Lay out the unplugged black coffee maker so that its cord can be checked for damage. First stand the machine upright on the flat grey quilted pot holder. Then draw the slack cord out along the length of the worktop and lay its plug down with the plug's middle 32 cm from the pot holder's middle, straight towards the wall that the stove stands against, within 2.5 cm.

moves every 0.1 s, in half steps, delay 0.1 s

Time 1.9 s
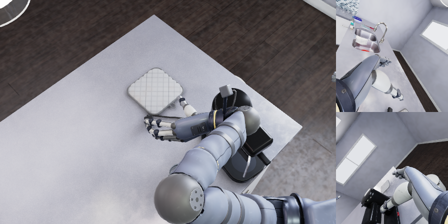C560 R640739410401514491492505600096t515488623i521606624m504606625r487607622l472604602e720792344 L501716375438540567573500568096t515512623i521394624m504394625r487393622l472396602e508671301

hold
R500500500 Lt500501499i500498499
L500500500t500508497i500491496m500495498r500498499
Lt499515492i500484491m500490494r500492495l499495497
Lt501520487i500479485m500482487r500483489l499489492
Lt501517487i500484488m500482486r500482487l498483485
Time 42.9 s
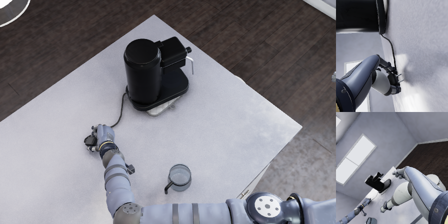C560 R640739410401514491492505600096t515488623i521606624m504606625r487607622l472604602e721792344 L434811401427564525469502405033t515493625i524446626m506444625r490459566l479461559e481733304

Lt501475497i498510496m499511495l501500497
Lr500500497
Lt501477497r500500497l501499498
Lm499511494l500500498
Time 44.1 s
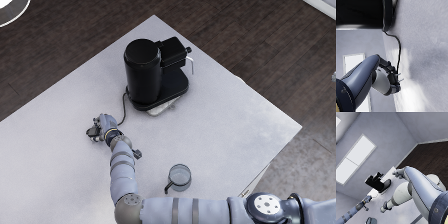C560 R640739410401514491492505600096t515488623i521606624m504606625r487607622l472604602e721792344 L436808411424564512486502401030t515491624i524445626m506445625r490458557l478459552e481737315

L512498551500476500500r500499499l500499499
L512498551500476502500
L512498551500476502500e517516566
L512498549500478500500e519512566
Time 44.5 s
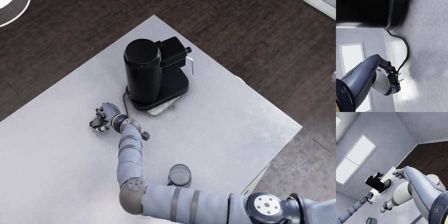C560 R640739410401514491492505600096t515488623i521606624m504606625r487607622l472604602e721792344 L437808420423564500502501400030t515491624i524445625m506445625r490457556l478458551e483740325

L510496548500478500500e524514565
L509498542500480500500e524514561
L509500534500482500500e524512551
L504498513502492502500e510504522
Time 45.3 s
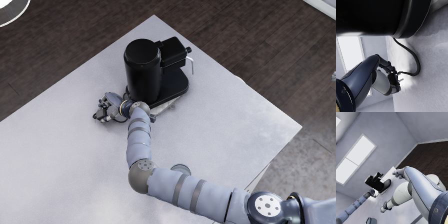C560 R640739411401514491492505600096t515488623i521606624m504606625r487607622l472604602e721792344 L439808427424564489516501401030t515491624i524445625m506445625r490457556l478458551e486742336

L489502435500522500500
L488504437500522498500
L488504441500520498500
L490508450500514500500
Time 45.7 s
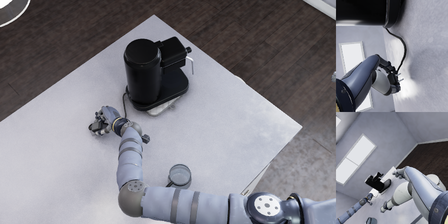C560 R640739410401514491492505600096t515488623i521606624m504606625r487607622l472604602e721792344 L436808414423564501500502400030t515491624i524445625m506445625r490457556l478458551e482738319

L493514466500510500500
L497514483
L499506494
hold
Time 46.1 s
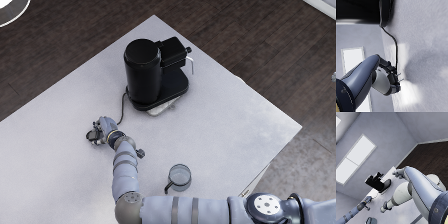C560 R640739410401514491492505600096t515488623i521606624m504606625r487607622l472604602e721792344 L435811406424564508491502400030t516491624i524445625m506445625r490457556l478458551e481736312

hold
hold
L500502500t500488499i499505498m500505497
L500504500t499500500i500501500m500501500
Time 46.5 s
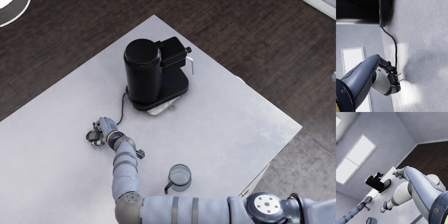C560 R640739410401514491492505600096t515488623i521606624m504606625r487607622l472604602e721792344 L435811406424564507492502400030t516491624i524445625m506445625r490457556l478458551e481735312

Lt500501500i500498500m500499500
Lt501502500i500497500m500497500
Lt501503500i500496500m500496500
Lt501506500i500488500m500488500r500501502l500501501
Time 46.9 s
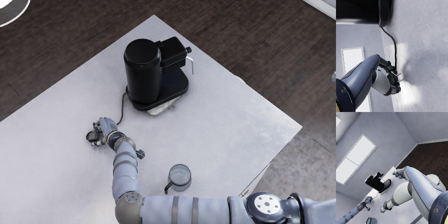C560 R640739410401514491492505600096t515488623i521606624m504606625r487607622l472604602e721792344 L435811406424564507492502400035t515493624i524443626m506443626r490457556l478458551e481736313

Lt500510500i500475500m500475500r500503503l501502505
Lt499515499i500469500m500470500r500502506l500501503
Lt499514498i499469499m500470499r500501504l501501505
Li499476498m500479499l501501504
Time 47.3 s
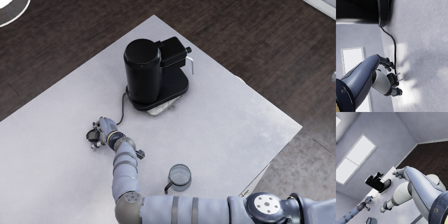C560 R640739410401514491492505600096t515488623i521606624m504606625r487607622l472604602e721792344 L435812406424564507492502400070t515504624i524419626m506419626r490460560l478460554e481736313

Li499482497r500500502
Li500494499r500500502l500500502
Lt500499501i500502501r500500502l500500502
Lt500497501r500500502
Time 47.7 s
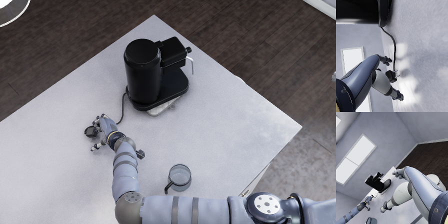C560 R640739410401514491492505600096t515488623i521606624m504606625r487607622l472604602e721792344 L435812406424564507492502400096t515513623i523394624m506398625r490460564l479461559e481736313

Lt500496501i500503501r500500502
Lm501500500
hold
hold
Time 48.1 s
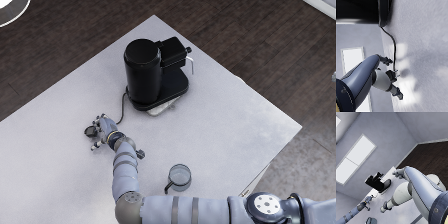C560 R640739410401514491492505600096t515488623i521606624m504606625r487607622l472604602e721792344 L435812406424564507492502400096t515509624i523398625m506398625r490460566l479461560e481736313

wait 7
L493496503500504500500t500495501i500505500m500505500
L489494506500506500500
L485494508500506500500i500504499m500505500
L487494508500506500500i500504500m500505500
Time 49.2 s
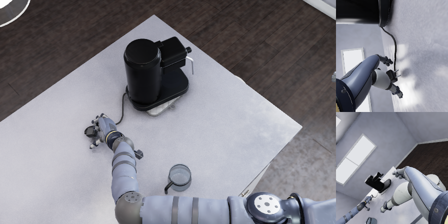C560 R640739410401514491492505600096t515488623i521606624m504606625r487607622l472604602e721792344 L433811406424564509490501401088t515505624i523402626m507402625r490460566l479461560e481736313

Li500505500m500505500
L500498502500502500500t500503499i500506500m500505500
Lt500506499i501505500m500505500
Li501505500m500505500
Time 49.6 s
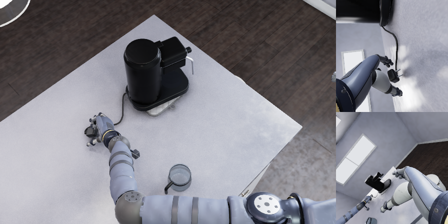C560 R640739410401514491492505600096t515488623i521606624m504606625r487607622l472604602e721792344 L432810408424564511487501401081t515504625i523408625m507408625r490460566l479461560e481736313

Li500506500m500505500
Li500506500m500505500
Li500505500m500505500
Li500505500m500505500
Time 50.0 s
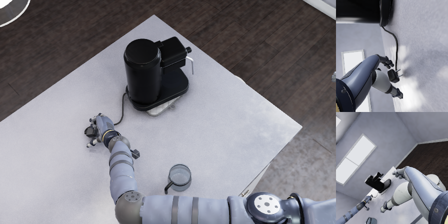C560 R640739410401514491492505600096t515488623i521606624m504606625r487607622l472604602e721792344 L432810408424564511487501401078t515509624i524416625m507415625r490460566l479461560e481736313

Li500505500m500505500
Li500505500m500505500
Li500505500m500505500
Li500505500m500505500
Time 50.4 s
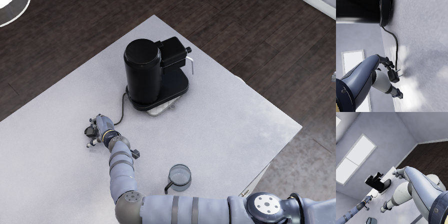C560 R640739410401514491492505600096t515488623i521606624m504606625r487607622l472604602e721792344 L432810408424564511487501401073t515509624i524422625m506420625r490460566l479461560e481736313

Li500505500m500505500
Li500505500m500505500
Li500505500m500505500
Li500505500m500505500
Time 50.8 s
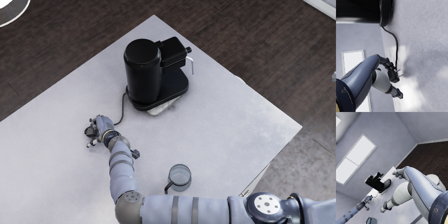C560 R640739410401514491492505600096t515488623i521606624m504606625r487607622l472604602e721792344 L432810408424564511487501401066t515509624i524428625m506427625r490460566l479461560e481736313

Li500505500m500505500
Li500505500m500505500
Li500505500m500505500
Li500505500m500505500
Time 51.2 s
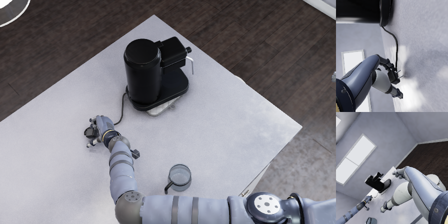C560 R640739410401514491492505600096t515488623i521606624m504606625r487607622l472604602e721792344 L432810408424564511487501401060t515509624i524434625m506433625r490460566l479461560e481736313

Li500505500m500505500
Li500505500m500505500
Li500506500m500505500
Li500506500m500505500
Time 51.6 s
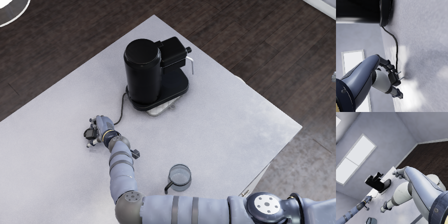C560 R640739410401514491492505600096t515488623i521606624m504606625r487607622l472604602e721792344 L432810408424564511487501401053t515509624i524440626m506440625r490460566l479461560e481736313

Li500506500m500505500
Li500505500m500505500
Li500500499m500505500
Lt500494502i499503499m500501499l500500499
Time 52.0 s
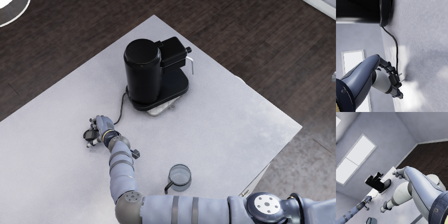C560 R640739410401514491492505600096t515488623i521606624m504606625r487607622l472604602e721792344 L432810408424564511487501401048t515509624i524446626m506446625r490460566l479461560e481736313

Lt500486503i498506498m499503498r500499498l500500498
Lt501478503i498510497m499506496r500500497l501500497
Lt501481501i498510495m499507496r500500497
Lt500486501i497511495m500507496r500500497l501499497
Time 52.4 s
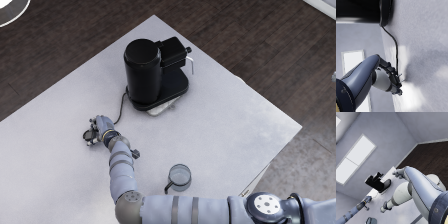C560 R640739410401514491492505600096t515488623i521606624m504606625r487607622l472604602e721792344 L432810408424564511487501401033t515497627i524448626m506449624r490460563l479461557e481736313

Lt500490500i496512495m500508496r500500497
Lt500489500r500500497l500500498
Li498511496r500500497l500500498
Lt501486501l500500498
